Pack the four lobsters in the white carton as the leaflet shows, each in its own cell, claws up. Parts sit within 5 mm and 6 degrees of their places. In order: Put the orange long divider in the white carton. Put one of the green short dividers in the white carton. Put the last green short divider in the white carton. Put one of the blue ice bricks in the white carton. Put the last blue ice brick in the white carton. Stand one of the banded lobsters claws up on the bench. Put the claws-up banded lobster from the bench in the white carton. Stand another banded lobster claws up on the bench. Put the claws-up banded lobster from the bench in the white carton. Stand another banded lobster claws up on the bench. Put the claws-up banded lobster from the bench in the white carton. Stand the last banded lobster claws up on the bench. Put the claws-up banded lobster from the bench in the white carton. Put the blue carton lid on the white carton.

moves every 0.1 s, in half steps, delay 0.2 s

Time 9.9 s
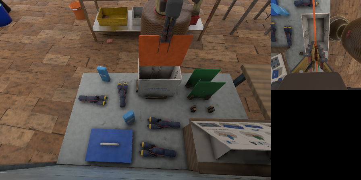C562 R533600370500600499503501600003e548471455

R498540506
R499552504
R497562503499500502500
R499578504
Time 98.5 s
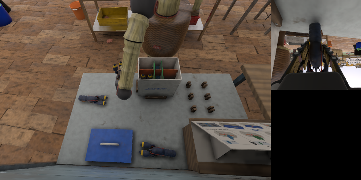C562 R467691380480555581403502476042e509568383

R501512506502500501500
hold
hold
hold
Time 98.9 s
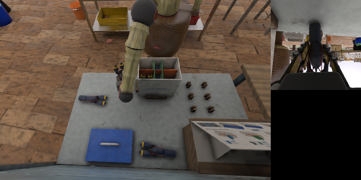C562 R467694382479550584403501475042e509576382

hold
R500498503
hold
hold
R499500504500500500518
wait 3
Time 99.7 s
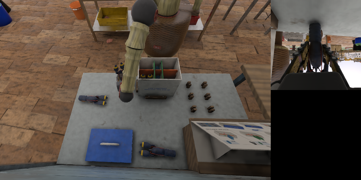C562 R468694382479550584403500475042e509576382

hold
hold
hold
hold
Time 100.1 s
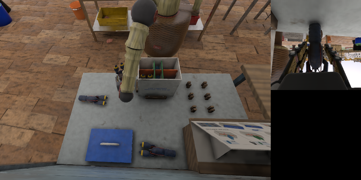C562 R467695383479550584403501475061e509577382

R505490491
R507480472
R513460446497502500500
R519438425496506499500
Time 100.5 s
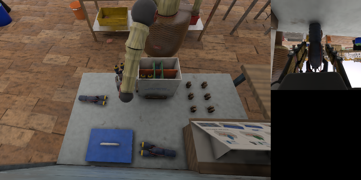C562 R468694380479550584403501475061e510576381

R519412428486518499500
R513392454474534497500
R505388484464546497500e468388546
R501402506460550499500
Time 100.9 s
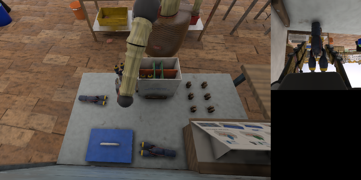C562 R472678367489558581401500486061e510564381

R496422517460552502500
R495438522462552506500
R496452525463554508500
R496460527464552512500
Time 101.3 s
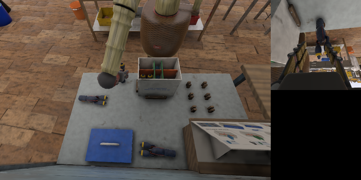C562 R471662369512578561402500521061e504540395

R493464531463552517500
R492470535467552519500
R491474537468550523500
R491480537470550525500
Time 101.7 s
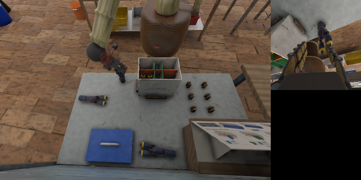C562 R470656375520592532416500554061e504521414

R491482537473550527500
R492486539476548530500
R492488535480542528500
R494492526485532522500
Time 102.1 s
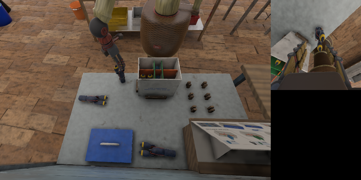C562 R467653382509599508440500580061e511509430

R496494515493520512500
hold
hold
R502496501
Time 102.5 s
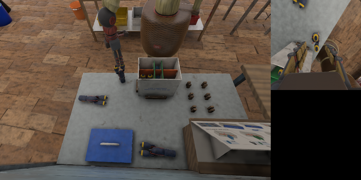C562 R466652385500600500454500589061e515506436

hold
hold
hold
hold
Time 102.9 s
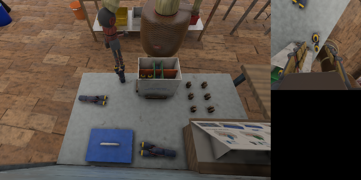C562 R466652385500600500453500588061e516506436

R503496503500500503500
hold
hold
hold
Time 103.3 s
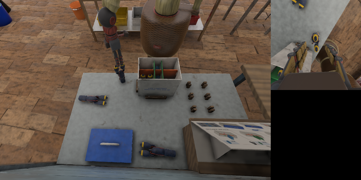C562 R466652386499600500453499588061e516505436

R502498501
R502500501500500500481
R504512501498498499500
R504530501500496497500
R506550502
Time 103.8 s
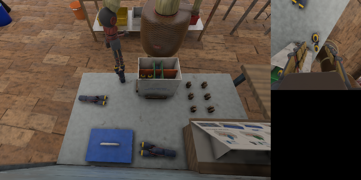C562 R466652386499600500453499588061e516506436

R504562501500496500500
R504562501
R503552503
R502536501
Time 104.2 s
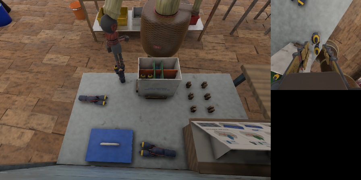C562 R467661385500600500451500587041e512511433

R503524503
R503512503
hold
hold
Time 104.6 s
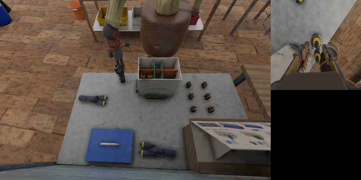C562 R467671385500600500451500587042e509517429

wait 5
R500496500500500500468
hold
hold
hold
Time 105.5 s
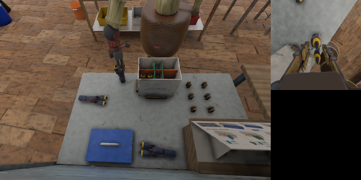C562 R467671385500600500451500587042e509517429

hold
hold
hold
hold
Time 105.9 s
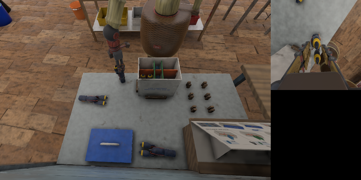C562 R467671385500600500451500587033e509517429

hold
hold
R503486503
R503468503500500500494
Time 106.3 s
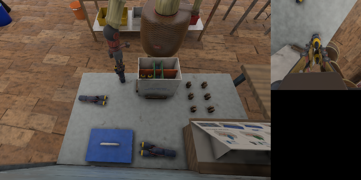C562 R467671385500600500451500587014e509517429

R502438501500502500500
R504408501500504500500
R511386499500508500500e542442537
R521376499500512500500e555442544
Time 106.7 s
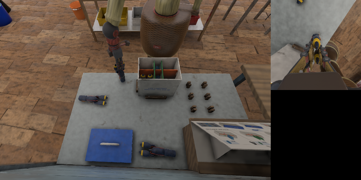C562 R467664385500600500451500587014e513510433

R530374498500518500500
R534370496500522500500
R537370496500524500500
R541370497500526500500
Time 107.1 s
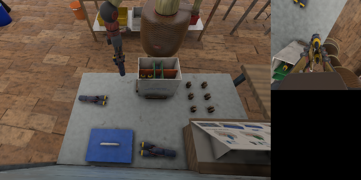C562 R471640385500600500460500592014e524498443

R549376496500528500500
R559380496500528500500
R581402495500528497500
R603436493500528497500
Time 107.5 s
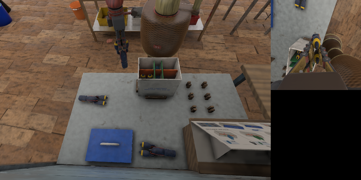C562 R480616384499600500477500597014e537487454

R617470494501526498500
R619488493500522500500
R601494496498518499500
R571496498500514497500
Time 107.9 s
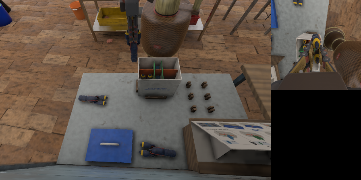C562 R501605383499600500495500600014e546484463

R540494498500510497500
R516496500e500504500
Re498506499
hold
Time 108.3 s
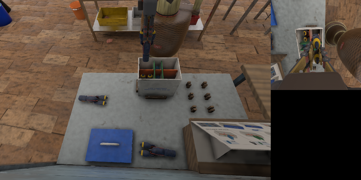C562 R514605382499600500504500600014e549483466

hold
hold
hold
R499496504
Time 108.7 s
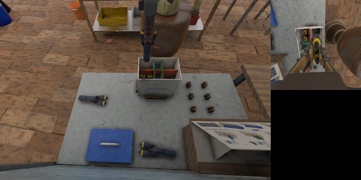C562 R514605382499600500504500600014e549484466

hold
hold
R497496503
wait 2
R499506502501500498500
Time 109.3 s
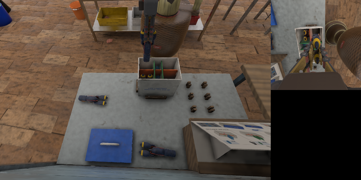C562 R514605382499600499504501600014e549484466

R500520503
R500534503
R499544502498498499500
R497556503
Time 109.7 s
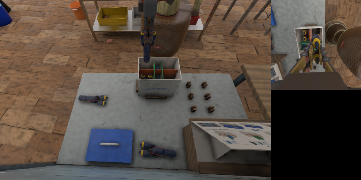C562 R514607382500600500504500600014e548484465

R499570504
R501586506
R499596504
R499604504
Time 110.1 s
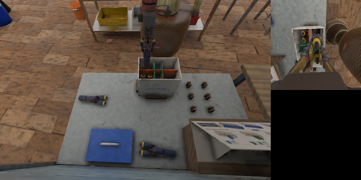C562 R514619382501600500503500600014e546487459

R499604504
R499604504
R499602504
R499600504
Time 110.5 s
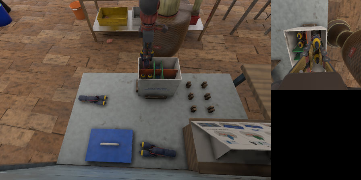C562 R514640382501600500503500600014e540494447

R499592504
R499570504
R500546503
R500528503
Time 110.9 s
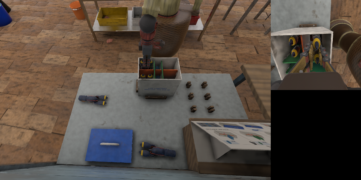C562 R514664382501600500503500600014e534506432

R500520503
R499510502
hold
hold
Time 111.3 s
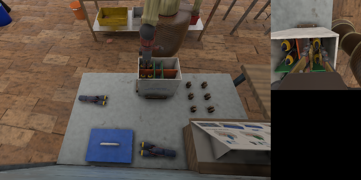C562 R514670382501600500503500600014e533509429

R499504504500500500510
R499504504500500500509
hold
hold
hold
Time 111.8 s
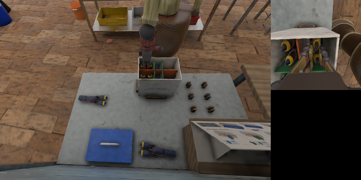C562 R514670382501600499503500600014e533510429

hold
hold
hold
R500486503
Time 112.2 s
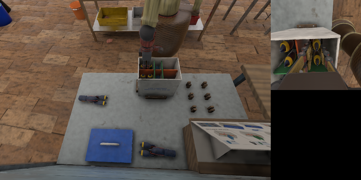C562 R513671382501600500503500600023e533510429

R499468502
R500440500
R499416502
R499414502
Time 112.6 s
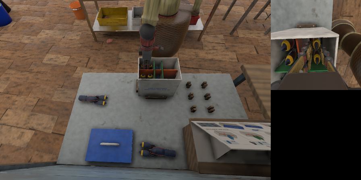C562 R514667382501600499503500600023e534506432

R499430502
R500458503
R499480502
hold
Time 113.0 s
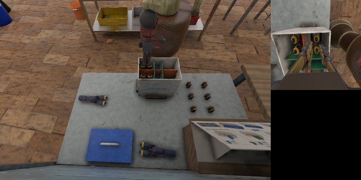C562 R514653382500600499503501600023e537499439

hold
Re505516507
hold
hold
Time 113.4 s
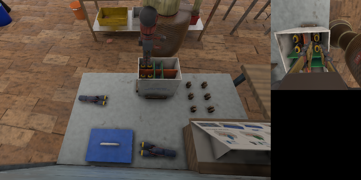C562 R513651382501600500503500600023e537498440

R500480503
R499464502
R499454502
R500458503
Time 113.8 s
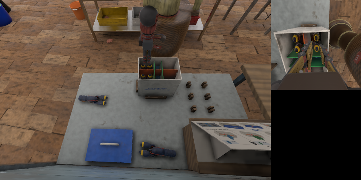C562 R514649382501600499503500600023e539497443

R499472502
R499488502
hold
hold
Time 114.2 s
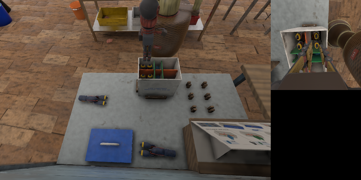C562 R514642383501600499503501600023e540495446

hold
B501497500
B505489500
B512478500
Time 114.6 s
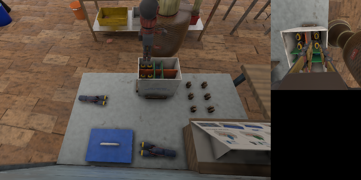C562 R514643382501600500503500600023e540495446

B518466500
B523455500
B527446500
B530441500
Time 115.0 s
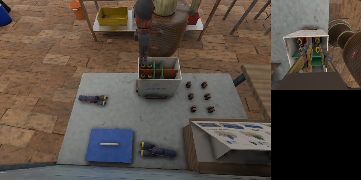C562 R506642381500600500503500600023e531495444

B531439500
B530440500
B528443500
B525450500
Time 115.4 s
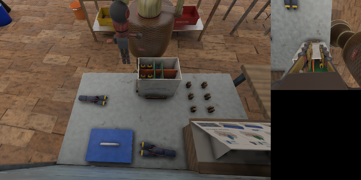C562 R479643377501600500503500600023e506495441

B522458500
B517468500
B510480500
hold
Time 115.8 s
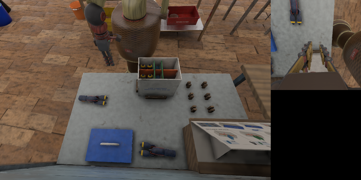C562 R456643374501600500503500600023e483495438

hold
hold
hold
hold
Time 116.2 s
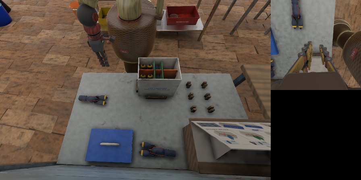C562 R451642374501600500503500600023e478494438

hold
hold
hold
hold
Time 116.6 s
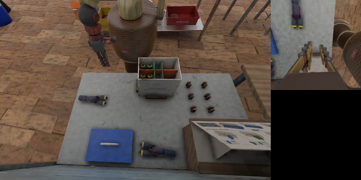C562 R451643373501600500503500600023e478495437

hold
R491510495499500504537
R480526484501500508500
R465548470500502516500
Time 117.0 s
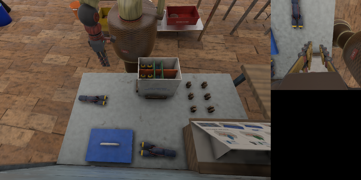C562 R451643373500600500503500600023e477495436

R454566461501502521500
R446582452500504526500
R440588447500504528500
R438590446499504530500
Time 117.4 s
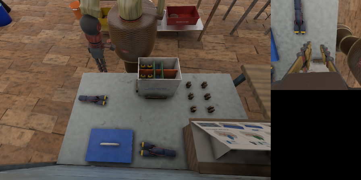C562 R444654366489599501504500600035e474504423

R438590446501502531500
R438588446501502531500
R440588447501502531500
R442582451499502530500
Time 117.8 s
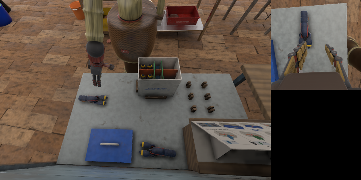C562 R432672355470595503507499600060e471524408

R448572456499502527500
R462552467498500519500
R475532480497500513500e496550466
R486512492e498524478
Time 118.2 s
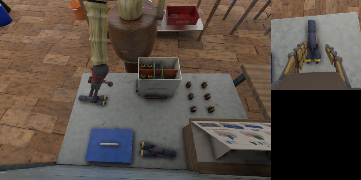C562 R421688344453588505510499600060e470543398

Re498512486
hold
hold
hold
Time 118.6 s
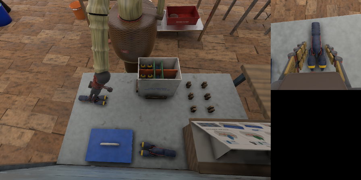C562 R419692342450586504510501600060e470545396

R489512504500500500500
R478528505502500501500
R465546508
R459554506
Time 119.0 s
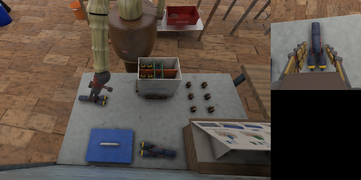C562 R417693342449586504509501600060e468548395

R461554507
R467546507
R478534505
R485522506
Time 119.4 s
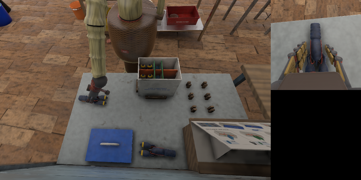C562 R410703343449586505510500600060e465556393

R492510504
hold
hold
R502496501500502500500
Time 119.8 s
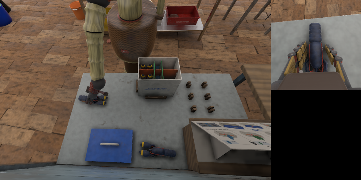C562 R407709343449586505510500600060e462561393

hold
hold
hold
R500496503500500500476
